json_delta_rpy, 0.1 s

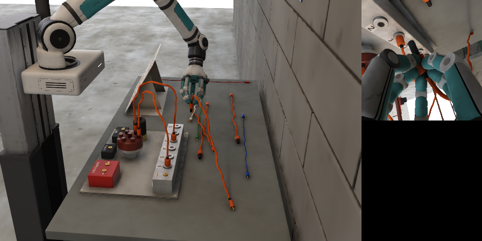R 533 167 209, -4 -61 -79, 11 -79 60, 18, tips 0 -17 147, 12 -4 146, 10 12 146, -11 14 146, -12 -4 146. Base. Camera 643 -1346 832, -9 90 -42, 99 10 0

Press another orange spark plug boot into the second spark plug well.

{"arm": {"position": {"x": -18.8, "y": 2.3, "z": -11.8}, "rotation": {"roll": -2.4, "pitch": -1.6, "yaw": -0.2}, "grip": 0.01}}
